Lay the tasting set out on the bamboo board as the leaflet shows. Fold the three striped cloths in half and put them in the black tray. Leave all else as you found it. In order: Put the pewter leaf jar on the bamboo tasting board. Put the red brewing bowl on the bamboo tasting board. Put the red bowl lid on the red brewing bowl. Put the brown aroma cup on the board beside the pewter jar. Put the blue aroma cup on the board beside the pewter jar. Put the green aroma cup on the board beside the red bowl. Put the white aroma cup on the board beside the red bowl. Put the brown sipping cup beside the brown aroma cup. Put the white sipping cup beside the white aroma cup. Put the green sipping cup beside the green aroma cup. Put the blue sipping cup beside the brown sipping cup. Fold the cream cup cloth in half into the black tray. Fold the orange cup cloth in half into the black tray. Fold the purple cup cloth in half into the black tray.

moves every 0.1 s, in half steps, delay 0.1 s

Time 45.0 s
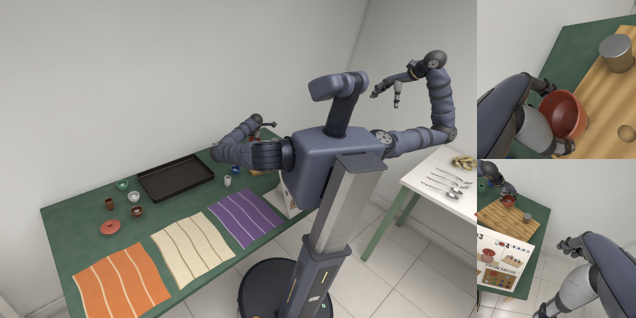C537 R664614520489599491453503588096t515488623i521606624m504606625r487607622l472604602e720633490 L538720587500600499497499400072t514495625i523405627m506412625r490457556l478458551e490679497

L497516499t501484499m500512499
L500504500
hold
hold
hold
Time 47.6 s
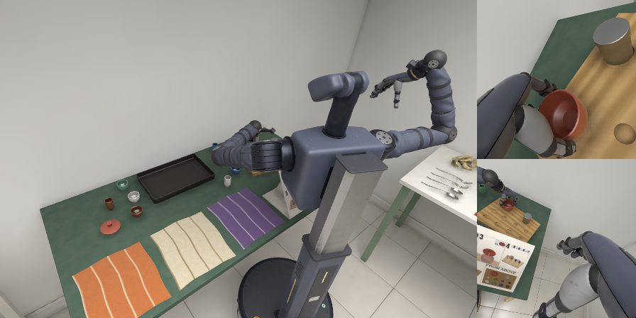C537 R664614520489599491453503588096t515488623i521606624m504606625r487607622l472604602e720633490 L537728587500600500498500400077t515497624i524401627m506409625r490457556l478458551e491683496

Lt500516498i500494498m500487500r500500504l501502505
Lt500510498i500491497r500501504l500501504
Lr501503504l501502504
Li500495498r500502504l501501504
Lr500501505l501501504
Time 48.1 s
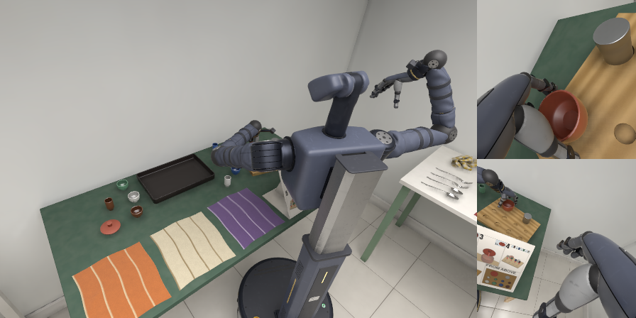C537 R664614520489599491453503588096t515488623i521606624m504606625r487607622l472604602e720633490 L537728587500600500498500400096t515511623i523396625m506395626r490460561l478461556e491683496

hold
hold
Li501497499r500500501l500500501
hold
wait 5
L500486500
